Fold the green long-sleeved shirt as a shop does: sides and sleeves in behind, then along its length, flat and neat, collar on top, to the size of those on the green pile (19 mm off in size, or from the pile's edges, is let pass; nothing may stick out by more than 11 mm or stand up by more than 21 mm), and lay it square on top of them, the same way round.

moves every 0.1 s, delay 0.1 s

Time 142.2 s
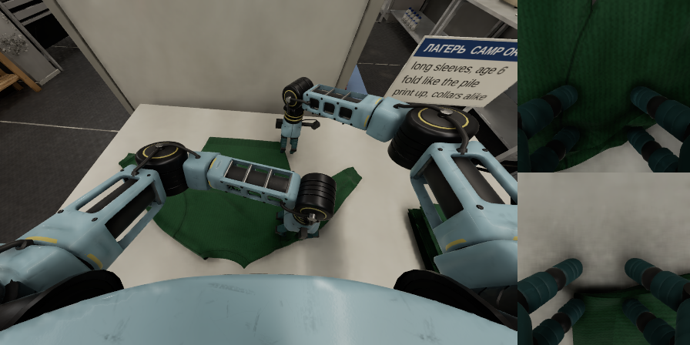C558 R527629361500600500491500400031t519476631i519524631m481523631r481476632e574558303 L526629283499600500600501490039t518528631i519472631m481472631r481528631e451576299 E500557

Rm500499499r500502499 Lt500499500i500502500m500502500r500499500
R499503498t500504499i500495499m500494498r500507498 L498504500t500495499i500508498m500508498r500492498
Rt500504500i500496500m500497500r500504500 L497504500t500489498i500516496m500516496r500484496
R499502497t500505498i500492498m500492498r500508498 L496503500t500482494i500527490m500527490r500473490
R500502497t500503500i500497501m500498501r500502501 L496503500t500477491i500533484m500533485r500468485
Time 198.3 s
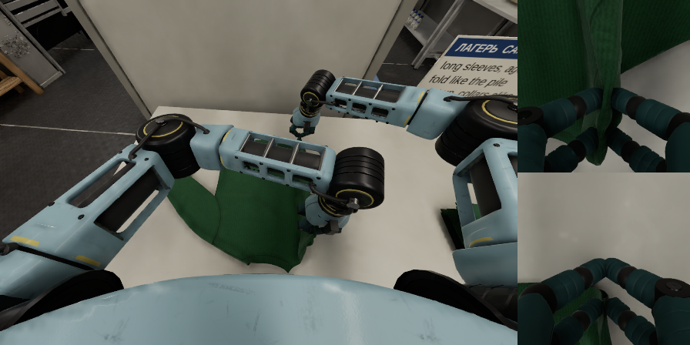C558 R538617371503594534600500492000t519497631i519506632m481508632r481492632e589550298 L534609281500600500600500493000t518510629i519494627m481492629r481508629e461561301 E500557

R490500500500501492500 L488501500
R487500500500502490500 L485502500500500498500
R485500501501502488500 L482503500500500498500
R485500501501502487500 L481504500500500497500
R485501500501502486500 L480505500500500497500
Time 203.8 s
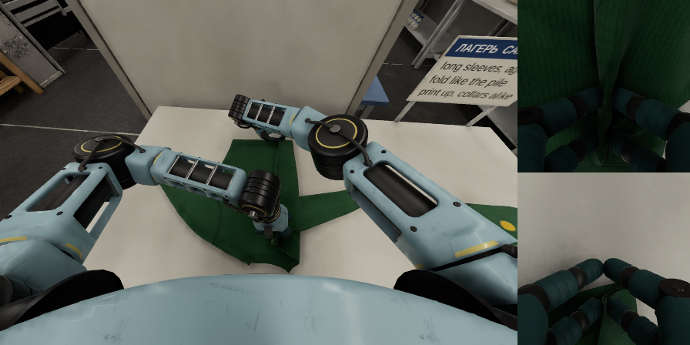C558 R520624372560574530580443482001t519491631i519508631m481510631r481491631e535561300 L512626283521598498598479492000t518510629i519494627m481492629r481509629e426572299 E500557

R499498499t500494500i500507500m500507500r500493500
R500497499m500503500
hold
hold
R501499498
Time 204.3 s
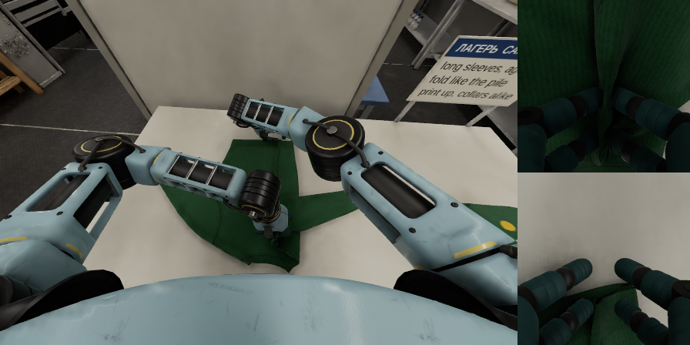C558 R519624372560574530580443483017t519483631i519517631m481517631r481483631e534561299 L512626283521598498598479492000t518510629i519494627m481492629r481509629e426572299 E500557

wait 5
L501500499
hold
hold
hold
hold
R500497502501499501500
R499495505502499502500t500499500i500501500m500501500
R499491509503498503500
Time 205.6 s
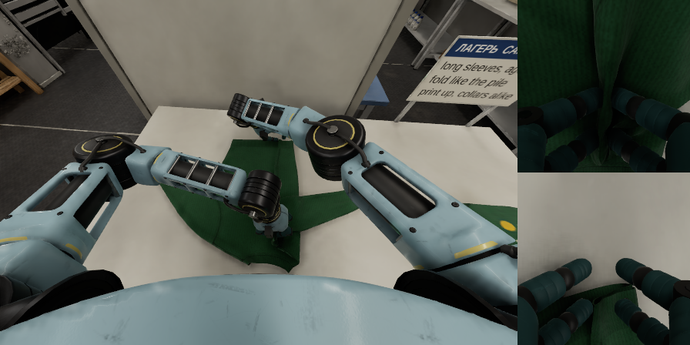C558 R519624373559574531580443483017t519483631i519517631m481517631r481483631e534561300 L512626283521598498598479492000t518510629i519494627m481492629r481509629e426572299 E500557

R498489511503498505500r500499500
R499487510503498506500t500499500
R500486508502498508500t500498500i500501500m500502500r500498500
R504485502500498510500
R510483497498497512500t500498500i500503500m500503500r500498500
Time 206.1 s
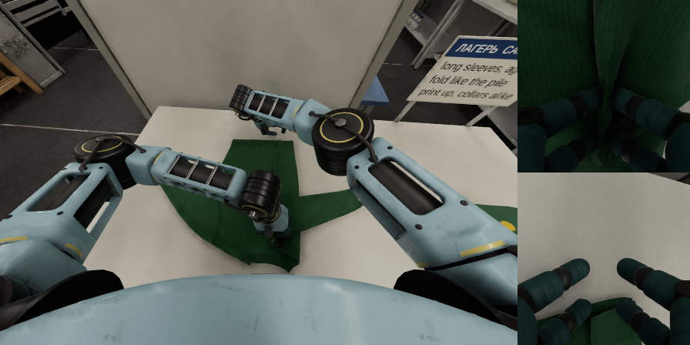C558 R518620377553577534585450483020t519481631i519518631m481518631r481482631e536559301 L512626283521598498598479492000t518510629i519494627m481492629r481509629e426572299 E500557

R518481491496496514500i500502500r500498500
R526479486494495516500t500497500i500503500m500503500r500497500
R533478480492495518500t500498500
R538479477491494518500t500497500i500503500m500503500r500497500
R540482474491494517500m500502500
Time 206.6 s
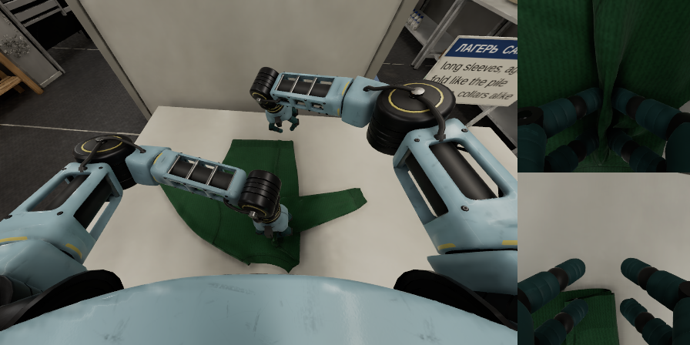C558 R526613373535588532594466491026t519478631i519521631m481522631r481479631e559549305 L512626282521598498598479492000t518510629i519494627m481492629r481509629e426572299 E500557

R540486473491494514500t500498500i500503500m500502500r500498500
R539491472491495512500i500502500
R537495470490495509500t500498500i500502500m500502500r500498500
R537498467490496508500
R539500464490496507500t500498500i500502500m500502500r500498500
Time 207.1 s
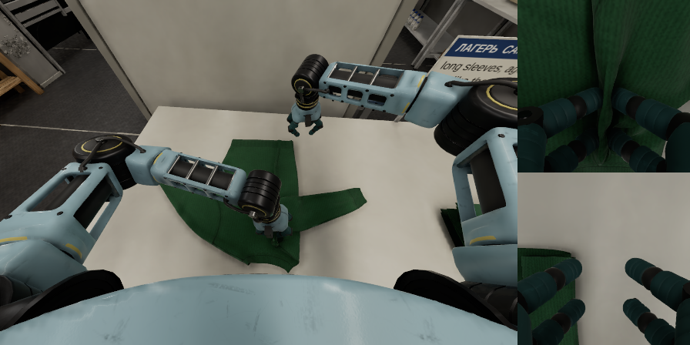C558 R540609363516596523599483501032t519476631i519524631m481524631r481476631e585545300 L512626283521598498598479492000t518510629i519494627m481492629r481509629e426572299 E500557

R540501461490495506500
R541501458490495506500t500498500i500502500m500502500r500498500
R541502455490495506500
R540502454490495505500i500502500m500502500r500498500
R539503453491495505500e536501462
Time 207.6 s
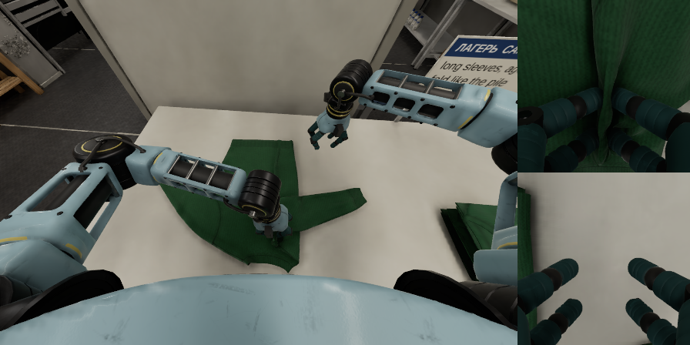C558 R555609348507599512599492509037t519473631i519526631m481526631r481474631e604546288 L512626283521598498598479492000t518510629i519494627m481492629r481509629e426572299 E500557

R537503453491495504500t500499500
R534503455492495504500r500499500
R531503457493496503500
R526504460495496502500
R522504463496496501500
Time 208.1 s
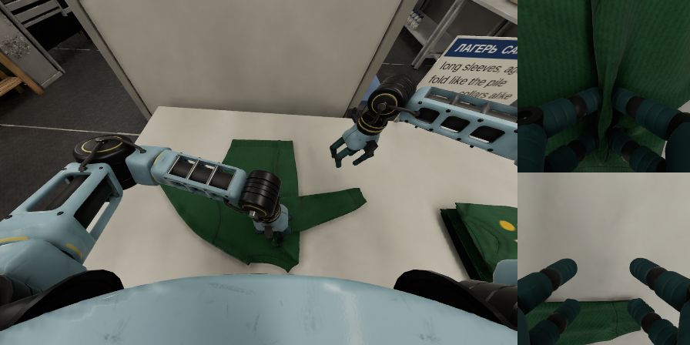C558 R569611331501600503599499516039t519472631i519528631m481527631r481473631e617547273 L512626283521598498598479492000t518510629i519494627m481492629r481509629e426572299 E500557

R518506466497496500500
R515508469498497500500
R512511470499497500500
R510514472499497500500
R508516474499497500500
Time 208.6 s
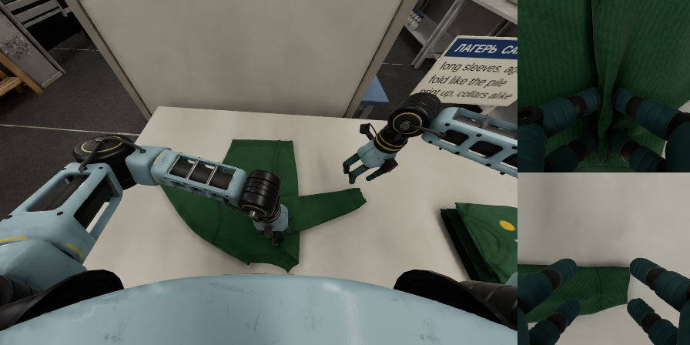C558 R576614319500600500598500520039t519472631i519528631m481527631r481472631e623549260 L512626283521598498598479492000t518510629i519494627m481492629r481509629e426572299 E500557

R507516476
R505515480500498500500
R504512484
R502508490
hold
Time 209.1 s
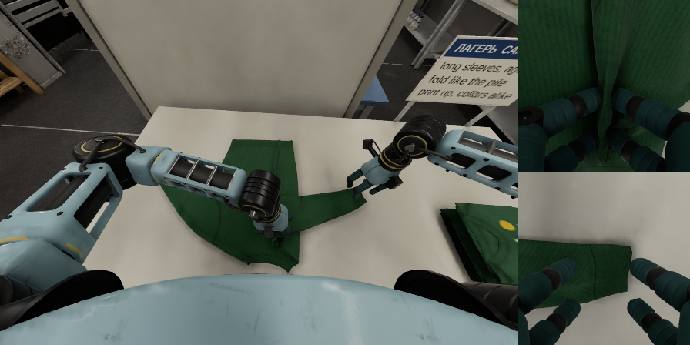C558 R579620311499600500597500523039t519472631i519528631m481527631r481472631e626551252 L512626283521598498598479492000t518510629i519494627m481492629r481509629e426572300 E500557

hold
R499500498
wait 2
R499499499
hold
R498499500
hold
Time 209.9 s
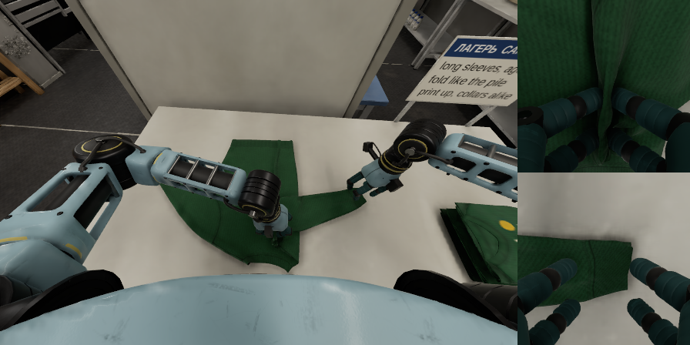C558 R579620310500600500597500523039t519472631i519528631m481527631r481472631e626552251 L512626283521598498598479492000t518510629i519494627m481492629r481509629e426572299 E500557

hold
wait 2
R499503499t500501500
R498507499i500499500m500499500r500501500
R498512500t500504499i500493499m500494499r500506499
R498515500t500501500i500499500m500499500r500501500
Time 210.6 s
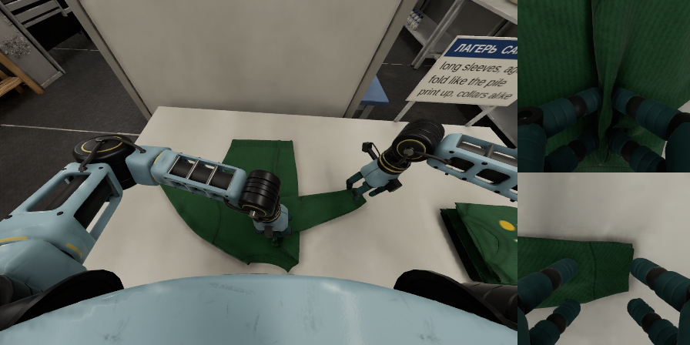C558 R579621310500600500597500523038t519473631i519528631m481527631r481472631e626552251 L512626283521598498598479492000t518510629i519494627m481492629r481509629e426572299 E500557

R499516500t500504499i500494499m500495499r500506499
R499515500t500500501i500501500m500501500r500499500
R499513499
R499511499
R499509499t500499500
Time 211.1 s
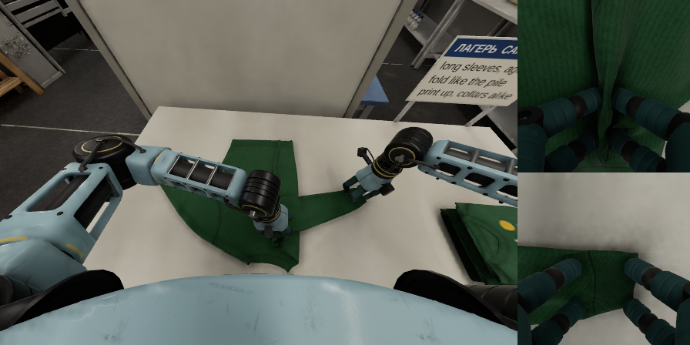C558 R578627310500600500597500523032t519475631i519524631m481524631r481476631e626553253 L512626283521598498598479492000t518510629i519494627m481492629r481509629e426572299 E500557

R499507499
hold
Rt500501499
R499503499t500505499i500493499m500493499r500507499
R498503499t500511497i500484496m500484496r500515496
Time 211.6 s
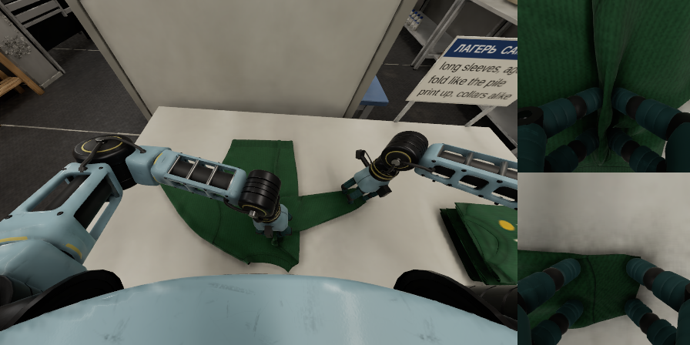C558 R578629311500600500597500523034t519475631i519525631m481525630r481475631e626553254 L512627283521598498598479492000t518510629i519494627m481492629r481509629e426572300 E500557

R496503498t500518494i500473490m500473490r500527490
R495502498t500523490i500467483m500467483r500533483
Rt500519492i500475487m500475487r500526486
R495499498t500513495i500484492m500482491r500519490
R495499498t500512496i500484493m500483492r500518491
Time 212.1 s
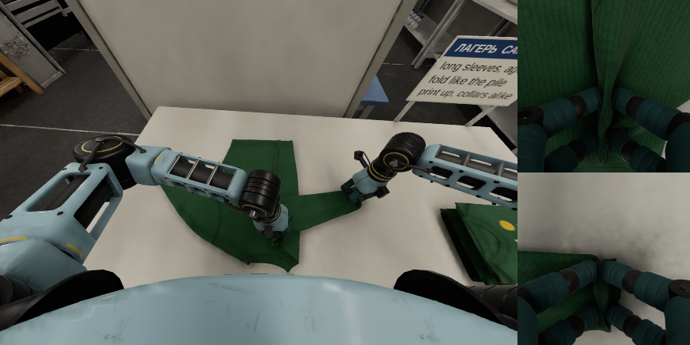C558 R577630310500600500597500523000t519490627i519506625m481508626r481491626e625553254 L512626283521598498598479492000t518510629i519494627m481492629r481509629e426572299 E500557

R495499498t500514495i500481490m500479490r500522489
R495500499t500516492i500478487m500477487r500524486
R495500499t500517492i500477486m500476486r500526485
R495500498t500518491i500475485m500475485r500527484
R496500498m500474484
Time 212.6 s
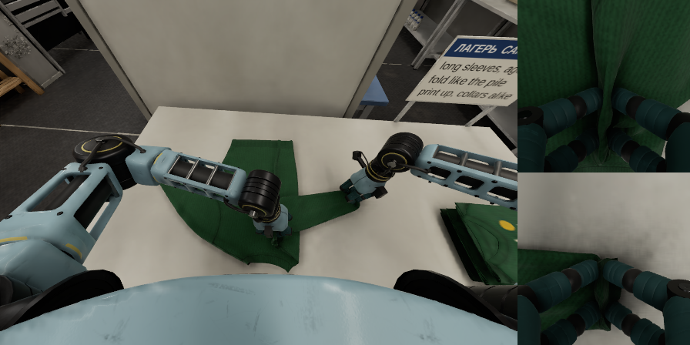C558 R576630310500600500597500523000t519490628i519507627m481508627r481491627e625553255 L512626283521598498598479492000t518510629i519494627m481492629r481509629e426572300 E500557

R496500498r500527483
R496500498i500475484
Rt500519490
hold
hold
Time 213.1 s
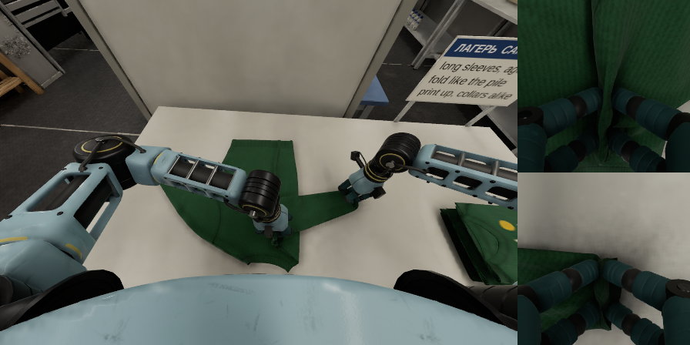C558 R574630309500600500597500524000t519490628i519507627m481508627r481492628e625553256 L512627283521598498598479492000t518510629i519494627m481492629r481509629e426572300 E500557

hold
R498495499
R496489500500501500500
R494482501500502500500
R491476502500503499500
R489472502500504500500
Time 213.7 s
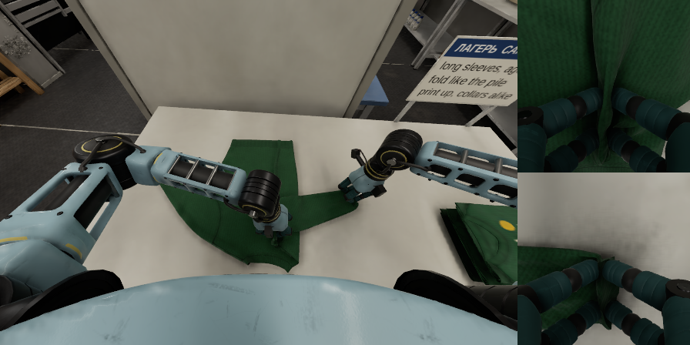C558 R573627310500600500597500522000t519490628i519507627m481508628r481491628e625553256 L512626283521598498598479492000t518510629i519494627m481492629r481509629e426572299 E500557

R487470503500506500500
R486470503500506500500
R485472504500507500500e496490513 Le501500500
R484474504500507500500
R482476505500509500500
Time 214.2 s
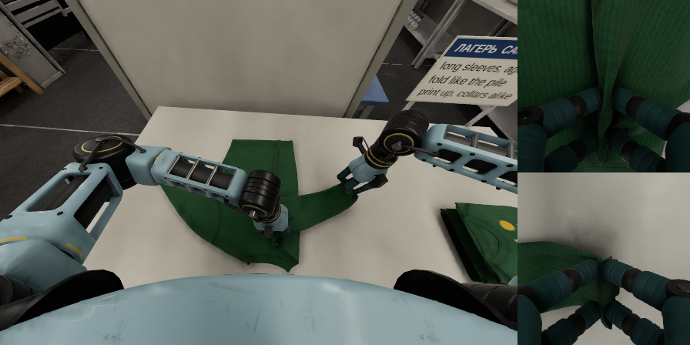C558 R568616311500600500599500515000t518490628i519507627m481508628r481491628e624551258 L512626283521598498598479492000t518510629i519494627m481492629r481509629e426572299 E500557

R480477506500510500500
R478478508500511500500
R476478509499513500500
R474479511500514500500
R472480511500515500500
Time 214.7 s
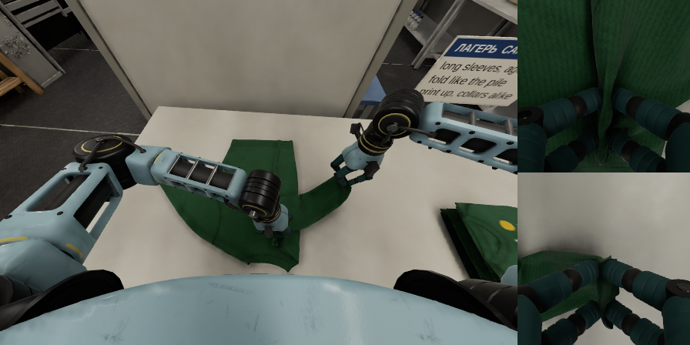C558 R561607314500600500600500501000t518490628i519507627m481508627r481491628e621547266 L512626283521598498598479492000t518510629i519494627m481492629r481509629e426572300 E500557

R471481512500516500500
R470483512500517500500
R469486512500517500500
R469489512500517500500
R470492512500516500500
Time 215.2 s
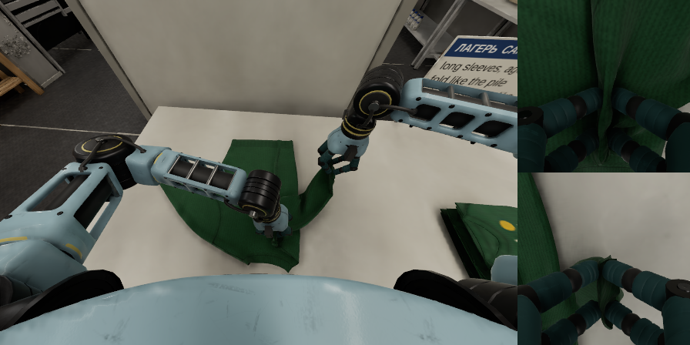C558 R550600319500600499598500479000t518490628i519507627m481508627r481491628e614544276 L512626283521598498598479492000t518510629i519494627m481492629r481509629e426572299 E500557

R470495513501517501500
R470499512501517501500
R468501513502518502500e478494521
R467503513503518502500
R466504514503519503500
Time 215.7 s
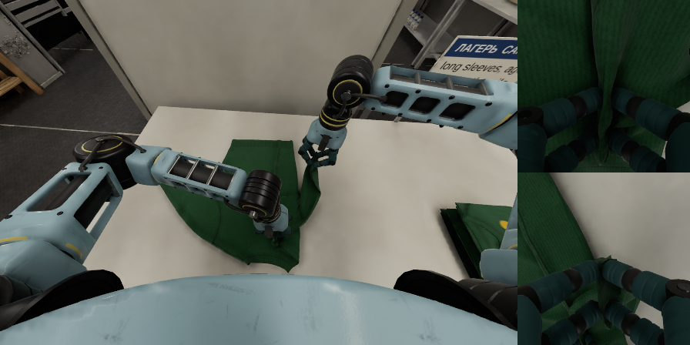C558 R538599324499600500590501457000t518491628i519507627m481508627r481491628e606542286 L512626283521598498598479492000t518510629i519494627m481492629r481509629e426572299 E500557

R465504514504519504500
R466505514504519504500
R467506514504518504500i500475484r500528482
R470506513503517505500
R472506511503516505500
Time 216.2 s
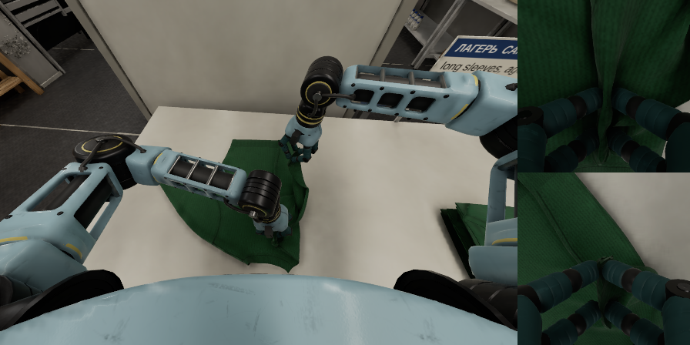C558 R525602330496600505577507436000t518491628i519506627m481508627r481491628e597541293 L512626283521598498598479492000t518510629i519494627m481492629r481509629e426572299 E500557

R477506509503513504500m500473483
R481505507503511503500
R487504504
hold
hold
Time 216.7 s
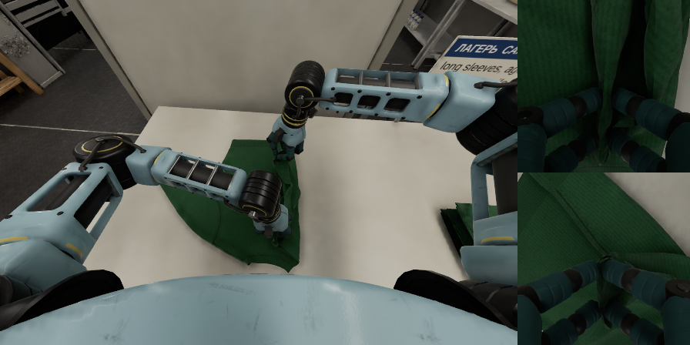C558 R517604334492599509565512425000t518491628i519506627m481508628r481491628e591542297 L512626283521598498598479492000t518510629i519494627m481492629r481509629e426572299 E500557

hold
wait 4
R493503501500504502500
R485506504500508503500
R476511507500512504500
R470514509500514505500i500475484
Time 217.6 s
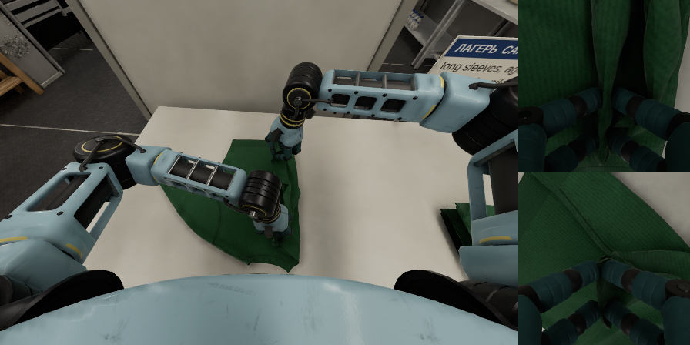C558 R515605334491599509563513423000t518491628i519506627m481508628r481491628e589543298 L512626283521598498598479492000t518510629i519494627m481492629r481509629e426572299 E500557

R469517510500515505500
R471518510500514505500
R475518509500512504500
R480518508500510503500
R483518508500509502500
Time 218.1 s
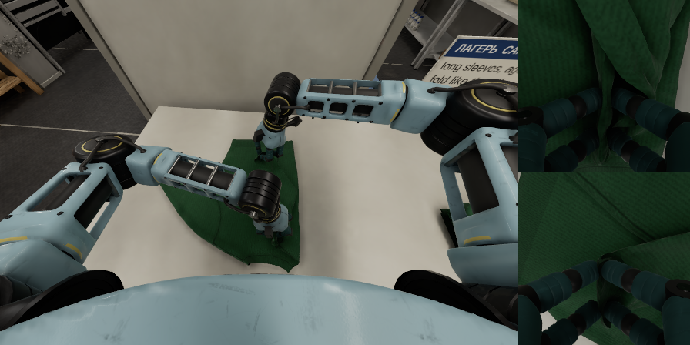C558 R504611338487599511547515413000t518491628i519506627m481508628r481491628e581547302 L512626283521598498598479492000t518510629i519494627m481492629r481509629e426572299 E500557

R486518507500508501500
R487518507500507501500
R489516506500506501500
R492514505500504501500
R494511504500503500500
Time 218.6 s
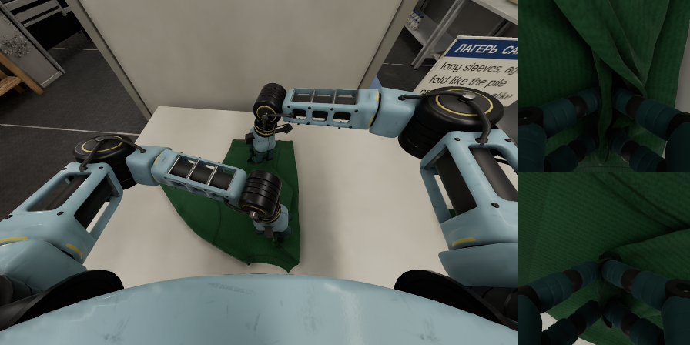C558 R499618341487599511537515408000t518491628i519506627m481507628r481491628e574551304 L512626283521598498598479492000t518510629i519494627m481492629r481509629e426572299 E500557

R497507502500502500500
hold
hold
R500500499
hold
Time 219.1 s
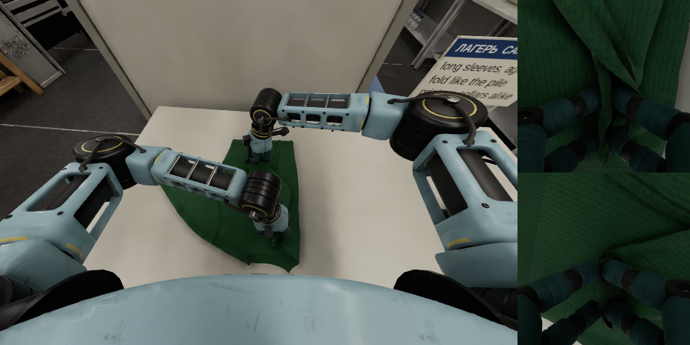C558 R497621343487598511534515407000t518491628i519506627m481507628r481491628e572552304 L512626283521598498598479493000t518510629i519494627m481492629r481509629e426572299 E500557

hold
hold
hold
hold
R501500499
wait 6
Lt501483492i500522487m500525485r500474485
L499500499t501485493i500519489m500522487r500477487
L498500499t500486494i500517491m500520489r500479489
Lt500493497i500508497m500510495r500489495
L497499499t500503501i500494502m500496501r500503501
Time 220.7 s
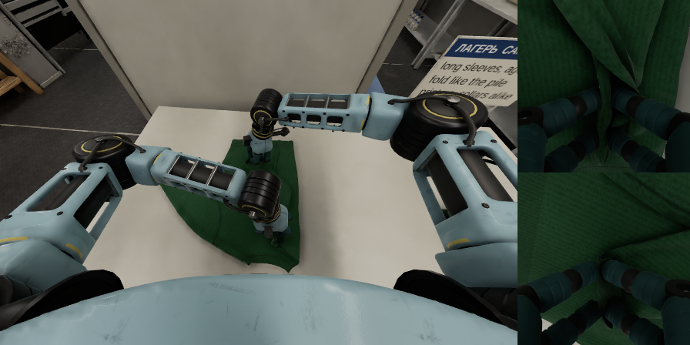C558 R497622343487598511534515407000t518491628i519506627m481507628r481491628e572552304 L512626283521598498598479493001t518510629i519494628m481492629r481509629e426572299 E500557

L497499499t500506502i500490503m500492502r500508502
L497499499t500510502i500486503m500488502r500512502
L497500499m500490502
L497500499
L497500500i500498501m500498501
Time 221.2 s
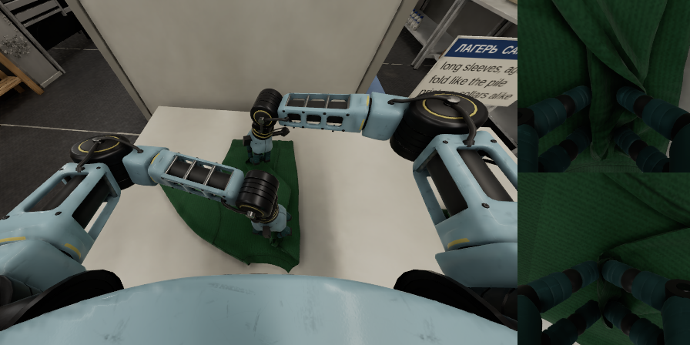C558 R497622343487598511534515407000t518491628i519506627m481507628r481491628e572552304 L511626283521598498598479493020t518519631i519482631m481482631r481518631e425572299 E500557

L497498499i500499500m500499500r500501500
L497494498500500501500
R500499499 L497488497500500502500
L497481496501500504500
L496477496501500505500m500499500
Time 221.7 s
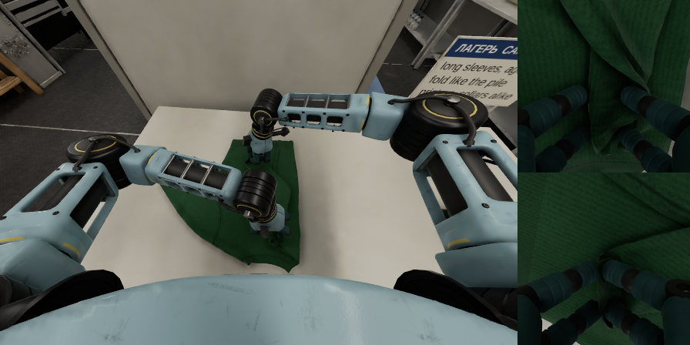C558 R497622343487598511534515407000t518491628i519506627m481507628r481491628e572552304 L509625282520598498598480493025t518521631i519480631m481480631r481521631e424571299 E500557

L495476496501500505500
L492478498500500505500t500501500i500499500r500501500
L487481501500500505500
L479483506500500505500t500502500i500498500m500499500r500502500
L470485510500500505500r500501500
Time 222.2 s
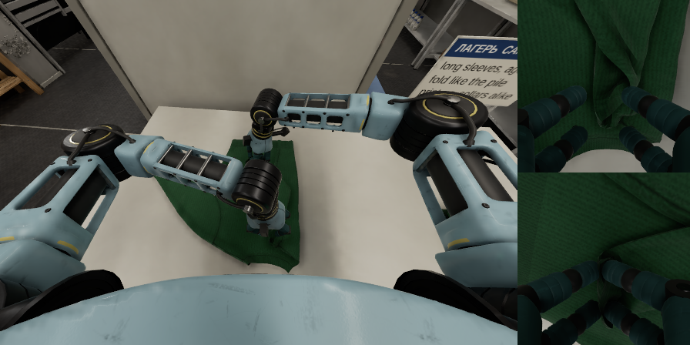C558 R497622343487598511534515407000t518491628i519506627m481507628r481491628e572552304 L507617282514599499599486492026t518521631i519479631m481479631r481521631e426566301 E500557

L461487514500500505500m500498500r500501500
L454489518500500505500m500499500
L451491520501500504500i500499500m500499500r500501500
L451492522501500504500
L452495523501500504500
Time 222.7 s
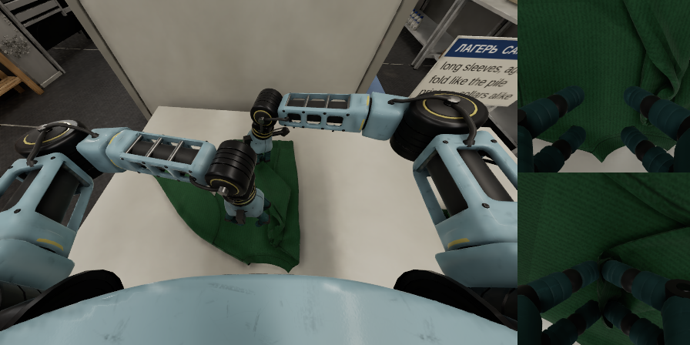C558 R497622343487598511534515407000t518491628i519506627m481507628r481491628e572552304 L492612287508600499599492492029t518523631i519477631m481477631r481522631e412562297 E500557

L454497525500500504500
L454499528
L453499531500500503500
L452499534
L452499536501500503500
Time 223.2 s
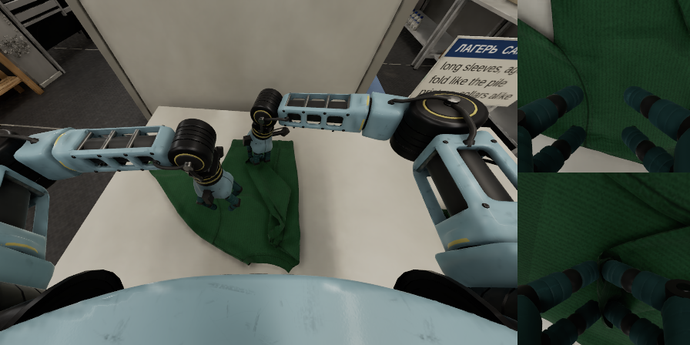C558 R497622343487598511534515407000t518491628i519506627m481507628r481491628e573552304 L474610298505600499600495492030t518523631i519477631m481477631r481523631e396559287 E500557

L453500538
L454500538501500503500
L457500537
L460499535
L465499531500500502500
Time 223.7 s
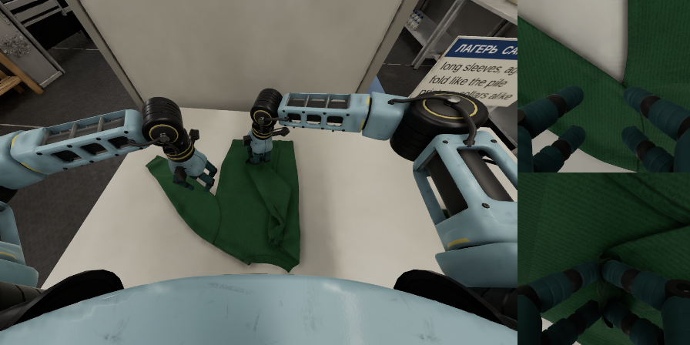C558 R497622343487598511534515407000t518491628i519506627m481507628r481491628e573552304 L455611312502600500600498492030t518523631i519477631m481477631r481523631e387557277 E500557

L471499526
L480499519
L488499511
hold
hold
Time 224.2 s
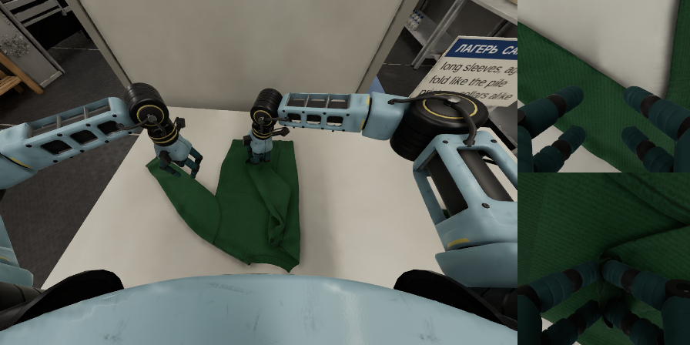C558 R497622343487598511534515407000t518491628i519506627m481507628r481491628e573552304 L444610322501600499600499492030t518523631i519477631m481477631r481523631e385556274 E500557

hold
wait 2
R503500501500502499500
R505501503500503499500
R507503506501505498500
R508504507501506497500
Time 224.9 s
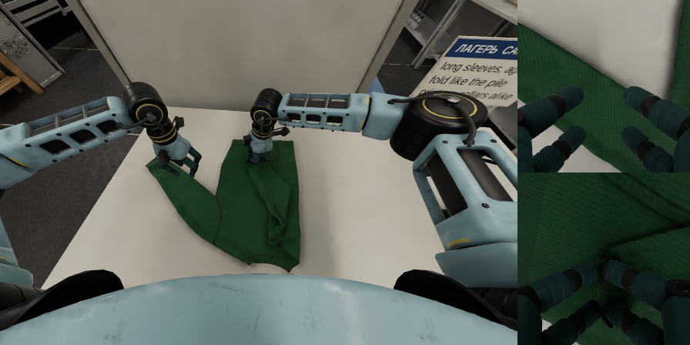C558 R498622343488599512533515407000t518491628i519506627m481507628r481491628e573552304 L444610323500600500600500492030t518523631i519477631m481477631r481523631e385556274 E500557

R509505508502506496500
R509505508502506495500
R508505507502505495500
R507506506502505495500
R506507505502504495500
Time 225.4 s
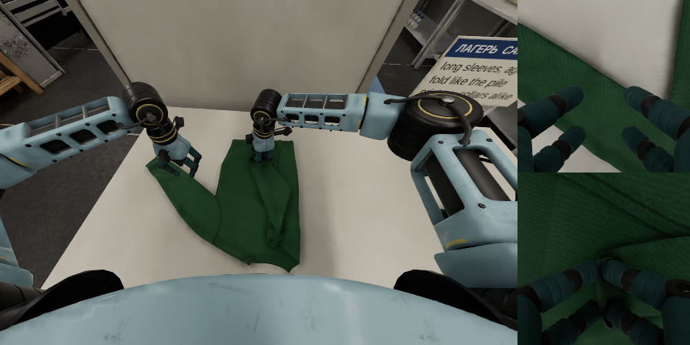C558 R501624347494599514527515405000t518491628i519506627m481507628r481491628e570552304 L444610323500600500600500492030t518523631i519477631m481477631r481523631e385556274 E500557

R506507505502503496500
R505507504502502496500
R504505503502502497500
hold
R502502500
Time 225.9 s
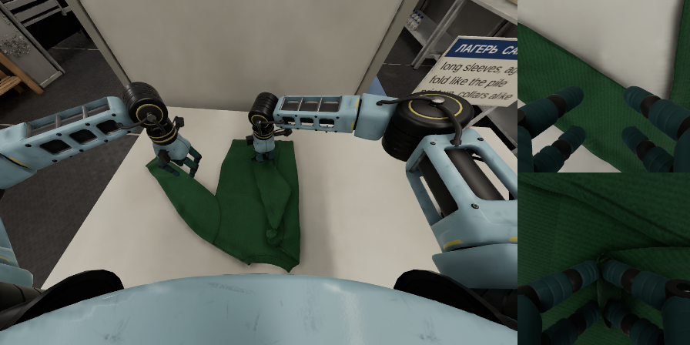C558 R503626349500599516524516404000t518491628i519506627m481507628r481491628e569553305 L444610323500600500600500492030t518523631i519477631m481477631r481523631e385556274 E500557

hold
hold
hold
R501499499
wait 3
R502499499
hold
hold
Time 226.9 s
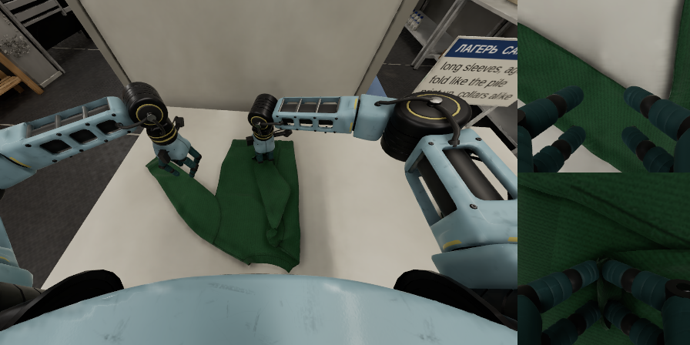C558 R503627349501599517524516404000t518491628i519506627m481507628r481491628e568553305 L444610323500600500600500492030t518523631i519477631m481477631r481523631e385556274 E500557

hold
hold
R501501499498500500500
R501502499496500500500
R501502500496500500500
R501501500496500500500t501518491i500476485m500474484r500527483
